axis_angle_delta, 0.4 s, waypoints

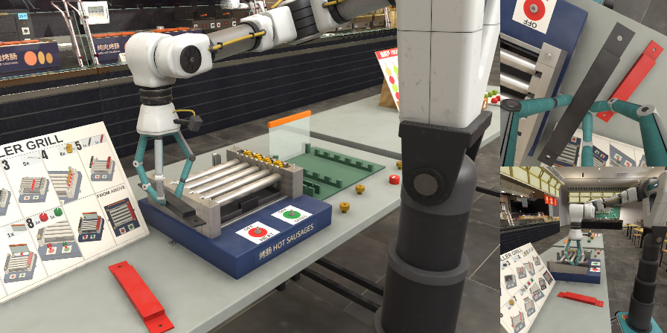R 498 104 933, 1 1 -100, 27 96 1, 21, tips 0 -24 199, 8 11 196, -7 11 196. Base. Camera -141 641 1326, 57 -73 -37, -80 -61 -2

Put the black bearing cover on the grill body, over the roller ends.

position: 4.7 -7.3 2.4; rotation: 0.00 0.04 1.00 7.2; gripper: 0.7; thumb: 0.0 2.1 -0.6; index: -1.2 -1.3 -0.6; middle: 1.2 -1.3 -0.6
base: 0.0 0.0 0.0
